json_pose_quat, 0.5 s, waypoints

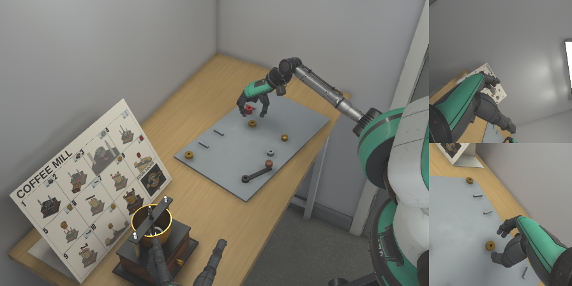R 330 -708 70, 0 0 -100, 98 -18 0, 43, tips 15 18 124, 23 76 125, 6 75 125, -10 40 66, -22 40 59. L 499 56 396, -4 -98 17, -99 6 12, 96, tips 15 12 123, 21 -106 124, 4 -106 125, -13 -107 122, -28 -104 102. Base. Camera 448 534 1096, 1 -73 -69, -100 -1 0
{"right": {"position": [0.330, -0.708, 0.070], "rotation": [0.001, -0.767, -0.642, 0.000], "gripper": 0.043, "thumb": [0.015, 0.018, 0.124], "index": [0.023, 0.076, 0.125], "middle": [0.006, 0.075, 0.125], "ring": [-0.010, 0.040, 0.066], "little": [-0.022, 0.040, 0.059]}, "left": {"position": [0.499, 0.056, 0.396], "rotation": [0.584, 0.471, -0.438, 0.496], "gripper": 0.096, "thumb": [0.015, 0.012, 0.123], "index": [0.021, -0.106, 0.124], "middle": [0.004, -0.106, 0.125], "ring": [-0.013, -0.107, 0.122], "little": [-0.028, -0.104, 0.102]}, "base": [0.000, 0.000, 0.000]}

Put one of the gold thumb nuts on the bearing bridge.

{"right": {"position": [0.331, -0.708, 0.026], "rotation": [-0.002, -0.767, -0.642, -0.003]}, "left": {"position": [0.498, 0.056, 0.396]}}
